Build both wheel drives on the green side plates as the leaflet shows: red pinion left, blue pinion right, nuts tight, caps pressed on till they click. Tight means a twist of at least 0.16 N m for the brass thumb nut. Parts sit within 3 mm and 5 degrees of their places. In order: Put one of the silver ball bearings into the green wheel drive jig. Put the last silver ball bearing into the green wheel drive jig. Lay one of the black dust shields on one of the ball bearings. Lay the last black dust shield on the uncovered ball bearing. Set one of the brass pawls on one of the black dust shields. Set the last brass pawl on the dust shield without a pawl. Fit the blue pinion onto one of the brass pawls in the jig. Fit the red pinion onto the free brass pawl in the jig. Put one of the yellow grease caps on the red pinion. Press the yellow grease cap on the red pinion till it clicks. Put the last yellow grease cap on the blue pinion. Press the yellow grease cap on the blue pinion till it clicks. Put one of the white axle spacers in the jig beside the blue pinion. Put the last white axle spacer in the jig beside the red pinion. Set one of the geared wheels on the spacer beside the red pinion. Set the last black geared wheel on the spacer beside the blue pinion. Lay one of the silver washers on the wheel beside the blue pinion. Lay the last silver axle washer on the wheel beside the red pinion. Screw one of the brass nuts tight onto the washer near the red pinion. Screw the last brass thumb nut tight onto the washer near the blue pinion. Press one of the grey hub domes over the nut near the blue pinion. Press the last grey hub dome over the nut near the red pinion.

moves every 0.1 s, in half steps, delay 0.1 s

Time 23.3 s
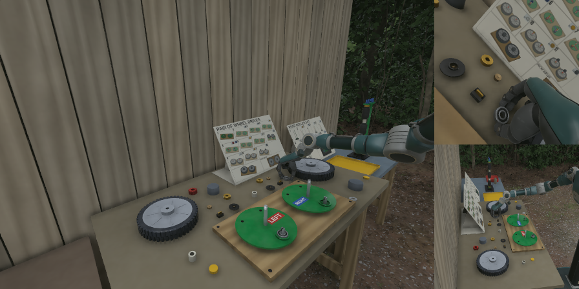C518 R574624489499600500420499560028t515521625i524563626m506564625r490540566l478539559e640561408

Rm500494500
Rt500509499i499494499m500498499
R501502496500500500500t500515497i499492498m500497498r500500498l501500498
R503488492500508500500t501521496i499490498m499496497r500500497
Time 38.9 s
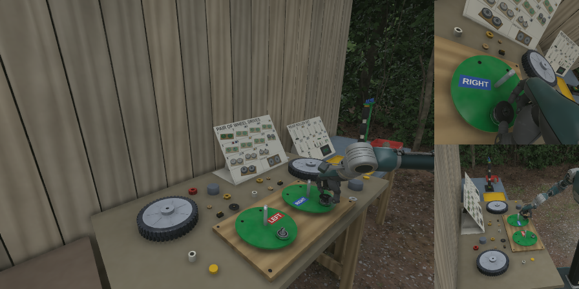C518 R591613422499600500486500599022t516521607i517571608m506545562r490543556l478542551e677565378

R498482498
hold
R500494498
hold
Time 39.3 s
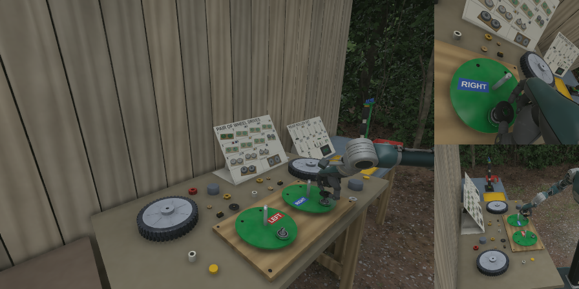C518 R591610422499600500486499599022t516521607i517571608m506545562r490543556l478542551e677564379

hold
hold
R498506498
R500512498
R500516498
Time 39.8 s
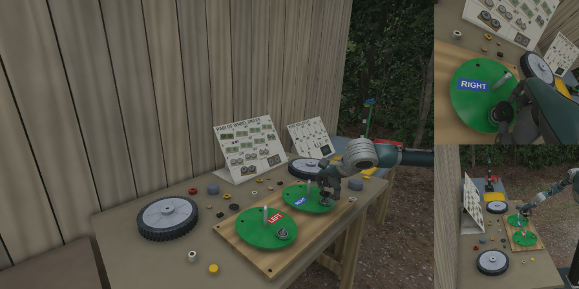C518 R591611422499600500486499599022t516521607i517571608m506545562r490543556l478542551e677564379

R500512498
R498510498
R498508498
hold
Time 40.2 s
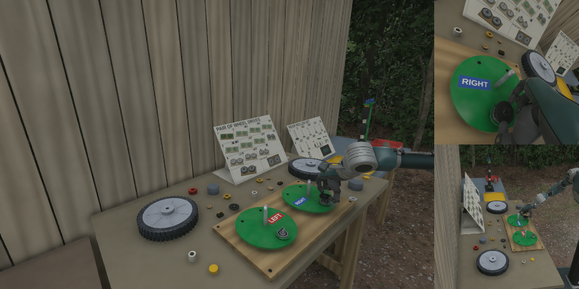C518 R591613423499600500486500599022t516521607i517571608m506545562r490543556l478542551e677565378

hold
hold
R499500496
hold
R499504496
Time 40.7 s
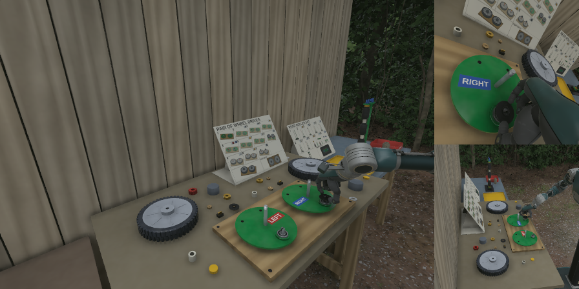C518 R591614423499600500486499599022t515521607i517571608m506545562r490543556l478542551e677565378

R499510496
R499514494t501507498i501493498
R499516496
R499512496
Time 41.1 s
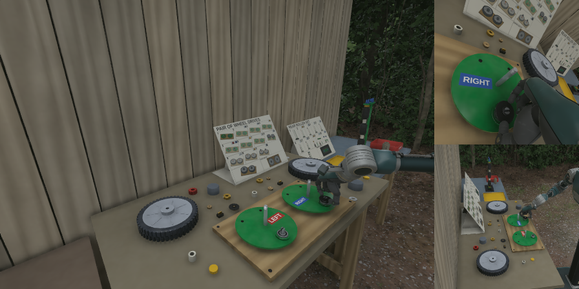C518 R591616423499600500486500599022t515521607i517572608m506545562r490543556l478542551e677566377

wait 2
R501500496
hold
Rt501505499i501494498
R499502496t500502499i500498499
R499504496t500499500i500501500
